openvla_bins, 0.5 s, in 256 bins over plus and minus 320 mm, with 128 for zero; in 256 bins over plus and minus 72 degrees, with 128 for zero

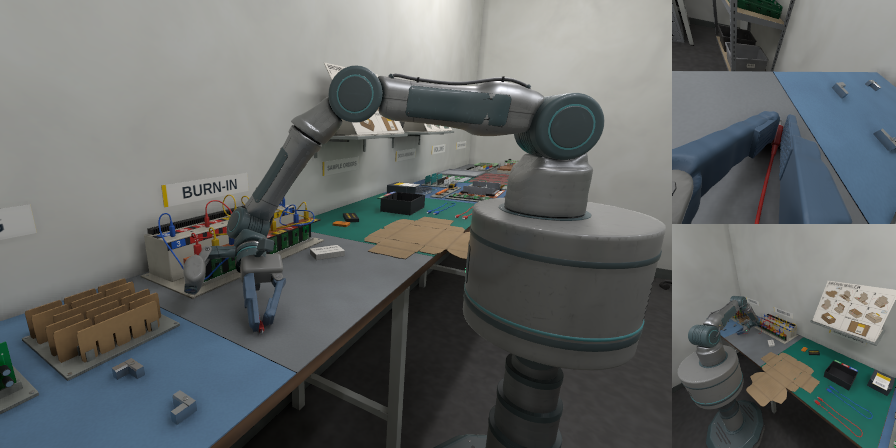R -144 182 679, 24 71 -66, -94 0 -34, 8. Base. Camera 1177, 0 -96 -27

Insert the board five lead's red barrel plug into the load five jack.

150 119 140 129 87 122 0 128 128 128
